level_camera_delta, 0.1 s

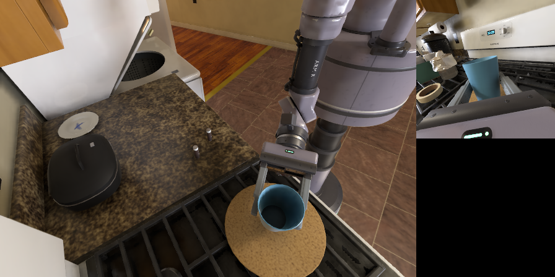R 90 410 173, -36 23 -91, -93 -3 36, 68. Camera 529, -7 72 69, 99 10 0

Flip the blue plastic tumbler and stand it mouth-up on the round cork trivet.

R504501495499501497497
